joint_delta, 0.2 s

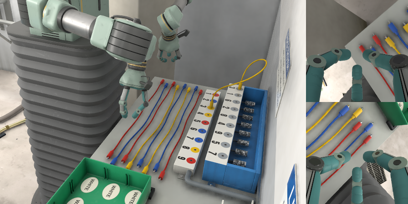R joints 91 23 -116 132 -134 112 54, 319 -173 140, -2 -39 -92, -94 -30 15, 24, tips 0 -20 147, 17 10 146, -18 10 146. L joints 94 42 -123 135 -142 119 43, 313 310 149, -9 50 -86, 97 -15 -19, 23, tips 0 19 146, 17 -10 147, -17 -10 146. Torso joints 462. Base. Camera 675 -996 730, -27 81 -52, 94 33 4

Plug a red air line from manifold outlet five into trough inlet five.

R479522383576400493489499t500500499i500500500m500500500 L446460409552396495513501t500501500i500500500m500500500
